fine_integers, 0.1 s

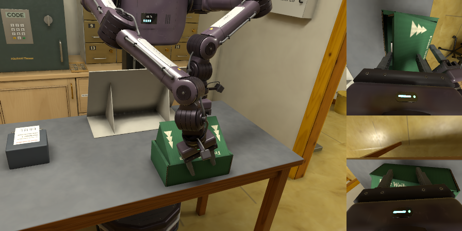R 591 6 69, -8 38 -92, -6 -93 -37, 64. L 483 30 135, 14 -1 -99, 99 -3 14, 66. Base. Camera 1182 -409 593, -80 40 -44, 41 91 8
59146,552,6867,-27542,606,1293,6396,48283,3014,13496,21756,21133,1519,6630,0,0,0

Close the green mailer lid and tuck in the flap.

59074,535,6837,-27539,647,1356,6395,48404,3004,13244,21676,21158,1584,6585,2,16,2
